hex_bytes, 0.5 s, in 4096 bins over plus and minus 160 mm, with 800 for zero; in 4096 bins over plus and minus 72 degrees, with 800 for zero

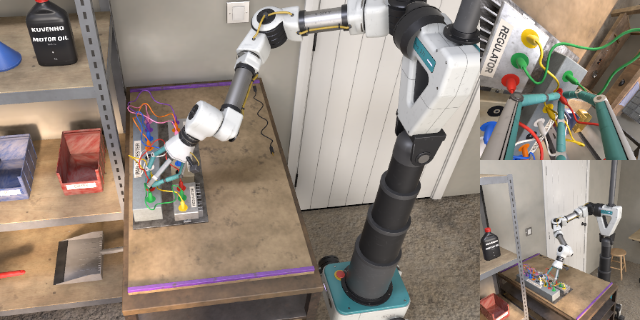R -247 1137 1060, -57 82 -9, -81 -57 -12, 7, tips 0 -6 195, 9 8 199, -9 8 199. Base. Camera 1229, 1 70 72, 100 -2 0

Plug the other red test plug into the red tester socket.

8068177E6800800800DBF800800800800800800800800800800800800
